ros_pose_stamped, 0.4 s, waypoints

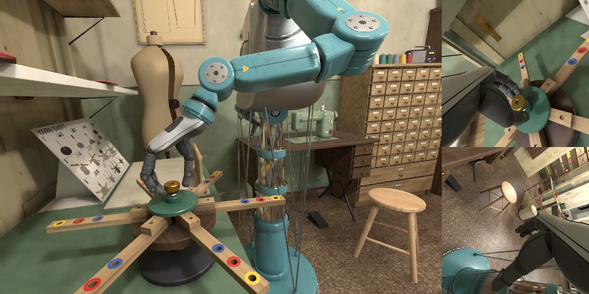R 1 -254 79, 3 28 -96, -100 -4 -4, 96, tips 15 -12 123, 21 106 124, 4 106 125. L 313 515 164, -1 0 -100, -89 -46 1, 37, tips 15 -22 124, 25 -73 126, 7 -74 125. Base. Camera 204 900 329, 2 -97 -24, -100 -1 -5
right_pose: {position: {x: 0.0013, y: -0.2540, z: 0.0794}, orientation: {x: -0.715, y: 0.685, z: 0.089, w: 0.112}}
right_gripper: {position: 0.0960}
right_thumb: {thumb_x: 0.0151, thumb_y: -0.0120, thumb_z: 0.1231}
right_index: {index_x: 0.0212, index_y: 0.1056, index_z: 0.1242}
right_middle: {middle_x: 0.0041, middle_y: 0.1063, middle_z: 0.1253}
left_pose: {position: {x: 0.3132, y: 0.5151, z: 0.1639}, orientation: {x: 0.854, y: -0.520, z: -0.002, w: 0.004}}
left_gripper: {position: 0.0368}
left_thumb: {thumb_x: 0.0152, thumb_y: -0.0216, thumb_z: 0.1244}
left_index: {index_x: 0.0246, index_y: -0.0728, index_z: 0.1259}
left_middle: {middle_x: 0.0069, middle_y: -0.0740, middle_z: 0.1254}
base: {forward: 0.0000, left: 0.0000, turn_left: 0.000}

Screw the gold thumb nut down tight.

right_pose: {position: {x: 0.0016, y: -0.2541, z: 0.0793}, orientation: {x: -0.715, y: 0.685, z: 0.089, w: 0.112}}
right_thumb: {thumb_x: 0.0150, thumb_y: -0.0120, thumb_z: 0.1231}
left_pose: {position: {x: 0.3152, y: 0.5160, z: 0.1649}, orientation: {x: 0.990, y: -0.143, z: -0.001, w: -0.001}}
left_gripper: {position: 0.0396}
left_thumb: {thumb_x: 0.0153, thumb_y: -0.0199, thumb_z: 0.1244}
left_index: {index_x: 0.0238, index_y: -0.0740, index_z: 0.1259}
left_middle: {middle_x: 0.0069, middle_y: -0.0738, middle_z: 0.1254}
